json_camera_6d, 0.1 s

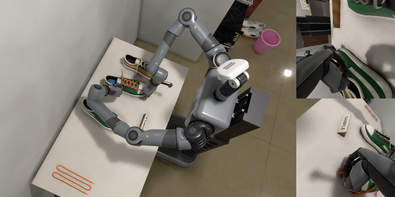R 10 -46 1529, -5 3 100, -66 75 -5, 0, tips 17 38 108, 24 49 109, 6 45 65, -14 43 58. L -198 -77 1463, 4 -51 86, -88 -43 -21, 0, tips 17 -40 108, 24 -49 109, 6 -45 64, -14 -43 56. Base. Camera 1452, 11 -34 -93
{"right": {"position": [0.010, -0.046, 1.529], "rotation": [0.751, 0.660, 0.016, -0.658, 0.751, -0.050], "gripper": 0.000, "thumb": [0.017, 0.038, 0.108], "index": [0.024, 0.049, 0.109], "middle": [0.006, 0.045, 0.065], "ring": [-0.014, 0.043, 0.058]}, "left": {"position": [-0.198, -0.077, 1.463], "rotation": [-0.477, 0.747, 0.463, -0.878, -0.430, -0.210], "gripper": 0.000, "thumb": [0.017, -0.040, 0.108], "index": [0.024, -0.049, 0.109], "middle": [0.006, -0.045, 0.064], "ring": [-0.014, -0.043, 0.056]}, "base": [0.000, 0.000, 0.000]}

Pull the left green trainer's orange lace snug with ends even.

{"right": {"position": [0.011, -0.052, 1.534], "rotation": [0.784, 0.620, -0.026, -0.617, 0.776, -0.128], "gripper": 0.000, "thumb": [0.019, 0.045, 0.104], "index": [0.024, 0.041, 0.103], "middle": [0.006, 0.045, 0.064], "ring": [-0.013, 0.042, 0.057]}, "left": {"position": [-0.198, -0.077, 1.462], "rotation": [-0.477, 0.747, 0.462, -0.878, -0.430, -0.211], "gripper": 0.000, "thumb": [0.018, -0.044, 0.106], "index": [0.024, -0.044, 0.106], "middle": [0.006, -0.045, 0.064], "ring": [-0.013, -0.043, 0.056]}, "base": [0.000, 0.000, 0.000]}
